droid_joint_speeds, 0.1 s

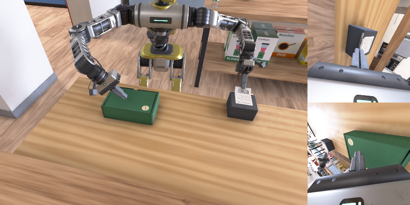R joints 85 36 -84 66 -57 76 -161, 546 -124 138, -7 64 -77, 9 -76 -64, 0. L joints 119 125 -125 127 -108 42 -91, 364 441 94, 76 -10 -64, 63 -8 77, 2. Torso joints 357. Base. Camera 1183 75 711, -73 -8 -68, -11 99 0

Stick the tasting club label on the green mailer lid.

[0.00, 0.02, 0.00, 0.04, 0.00, -0.01, 0.01, 1.00, 0.00, -0.05, 0.12, 0.03, 0.05, 0.09, 0.06, 1.00, -0.001, 0.000, 0.000, 0.00]
